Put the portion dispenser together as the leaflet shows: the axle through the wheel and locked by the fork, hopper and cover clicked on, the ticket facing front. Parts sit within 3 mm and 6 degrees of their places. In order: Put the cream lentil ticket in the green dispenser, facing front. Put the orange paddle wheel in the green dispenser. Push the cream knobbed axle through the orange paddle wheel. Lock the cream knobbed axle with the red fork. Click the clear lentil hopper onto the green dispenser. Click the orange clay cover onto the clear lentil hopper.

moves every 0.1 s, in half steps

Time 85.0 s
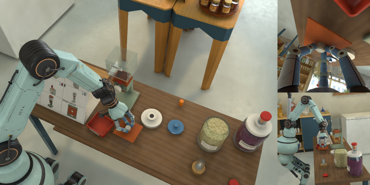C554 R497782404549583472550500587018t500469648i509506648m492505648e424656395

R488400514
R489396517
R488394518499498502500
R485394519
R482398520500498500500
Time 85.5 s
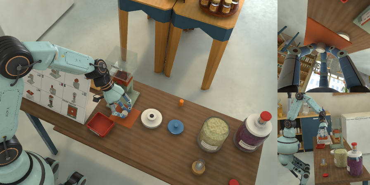C554 R493751408549583473548500588018t500469648i509506648m492505648e409644385

R483396523
R483396523
R484396525
R486396529500498500500
R488396534
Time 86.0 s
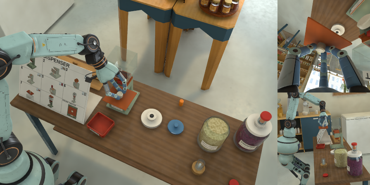C554 R488725414550583474547500588018t500469648i509506648m492505648e397638377

R490404543
R492408552498498499500
R498418563
R501426573500498500500
R505444587
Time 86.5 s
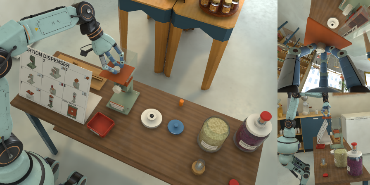C554 R486700428550583474545500589018t500469648i509506648m492505648e398639381

R507462595
R509486596498498499500
R511508593
R510528574
R508538552
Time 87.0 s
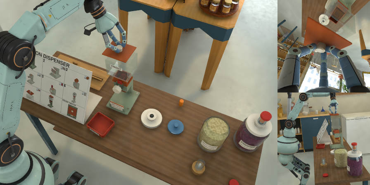C554 R488695454550583474544501590018t500470648i510506648m492505648e408650398

R504532525
R501520510
hold
R500502500502498501500
hold
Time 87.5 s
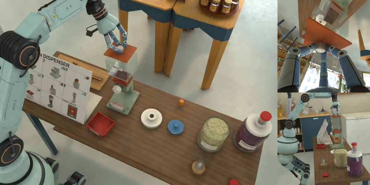C554 R488700458550583475544500590018t500470648i510506648m492505648e409652401

hold
hold
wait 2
R500502496
R501504494503502499500
R502506492506502501500
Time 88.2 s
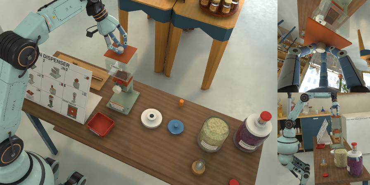C554 R488701457550583476544499590018t500470648i510506648m492505648e408651400

R503510490507502504500
R504516493
R502518496
R501520498
R500520500
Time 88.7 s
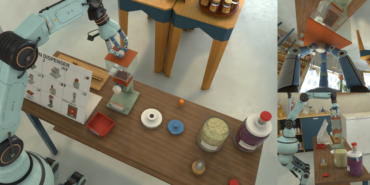C554 R489706455549585478545497589018t500470648i510506648m492505648e408650398

R500520500
R501524498502500501500
R503526499t500502499m502498498
R504524497t500503498m503497497
R504524497t500503499m504497497
Rm507495496
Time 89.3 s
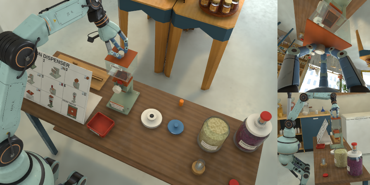C554 R489707456549585479544497590017t500470646i506506646m491505647e408650398

hold
Ri500495499
Rt500493500i504502500m497501500
Rm496502500
Rt500492500i504502500
Rt500487502i504501500m496502500
Rt500484503i505501500
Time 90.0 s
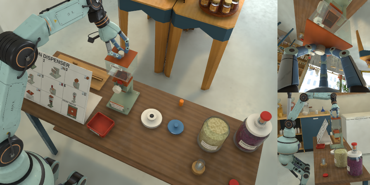C554 R489708456549585479544497590021t500469644i506507643m486508647e409650398

Ri507501502m499501500
Ri510502504
hold
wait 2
R501510498
R499502497
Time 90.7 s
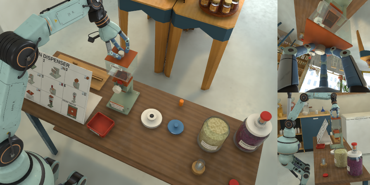C554 R489707455549585478545497589027t500463645i508508643m486508647e409650399

R496486500t500494502i506503503
R491468504t500497501i508504503
R482452508501500498500t500502500i507504503
R476450510i503500502
R479462509i500498501m499500500
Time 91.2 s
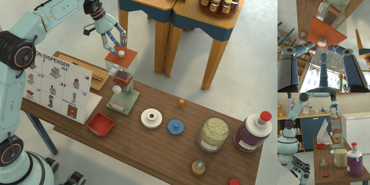C554 R485697457549585479545496589036t500458647i517511647m486508647e407649398

R487476507
R495490504i498498499
hold
R500500500
hold
R498500499t500507499i514508500m486508499
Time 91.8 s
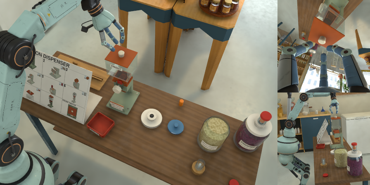C554 R484695458549585479545497589035t500459647i515509646m485509647e406649398

R491498491t500495499i525514500m475515499
R483494481t500482500i533519500m467519500
R466488466m476514500
R452484451
R443480441
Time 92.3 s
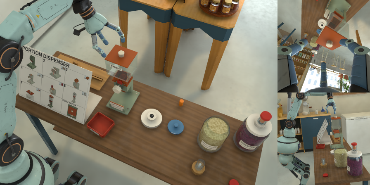C554 R476693449549584479545496589098t500443647i549529647m451528647e401643390

R438478438
R440480439
R448484446
R460488460
R475492475
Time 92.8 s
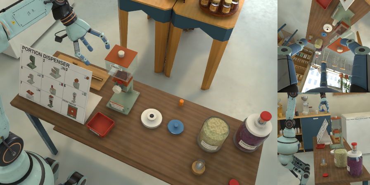C554 R462688435550584479545496589099t500442647i550529647m450529647e390635373

R491496488
hold
hold
hold
hold
